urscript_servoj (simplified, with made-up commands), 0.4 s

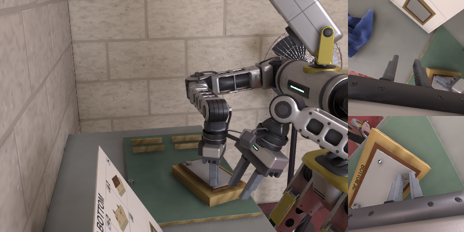R joints 83 6 -88 93 -97 92 -64, 384 50 66, 0 0 -100, 49 87 0, 15. L joints 44 73 -27 128 -99 88 63, 404 281 165, 39 -17 -90, 23 -93 28, 33. Torso joints 351. Base. Camera 718 1004 585, -21 -93 -31, -97 23 -2
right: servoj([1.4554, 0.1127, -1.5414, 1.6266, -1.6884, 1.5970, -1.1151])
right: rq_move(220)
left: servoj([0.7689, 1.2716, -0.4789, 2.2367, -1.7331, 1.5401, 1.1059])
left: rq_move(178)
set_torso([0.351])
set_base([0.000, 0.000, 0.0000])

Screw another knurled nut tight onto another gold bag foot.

right: servoj([1.4314, 0.1098, -1.5149, 1.6212, -1.7070, 1.6238, -0.2765])
right: rq_move(255)
set_base([0.000, 0.000, 0.0002])
